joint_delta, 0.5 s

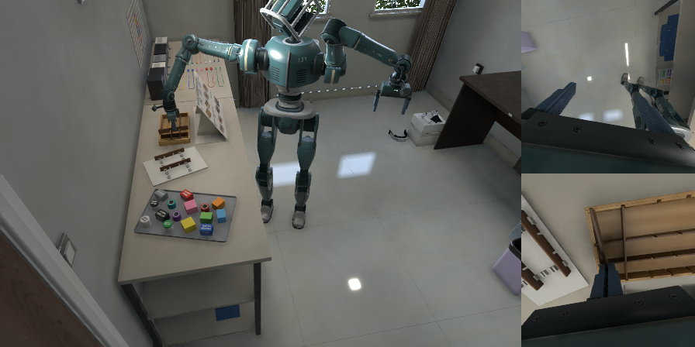R joints 36 101 -81 87 -74 47 42, 231 -627 901, 0 1 -100, -88 -47 0, 3. L joints 140 -10 110 108 44 72 99, 313 475 1216, 0 0 -100, 0 -100 0, 110. Torso joints 500. Base. Camera 1645 190 1984, -72 -16 -68, -21 98 0

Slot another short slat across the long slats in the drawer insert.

R540526326407704459298497 L500500500499500501501500 B500500500
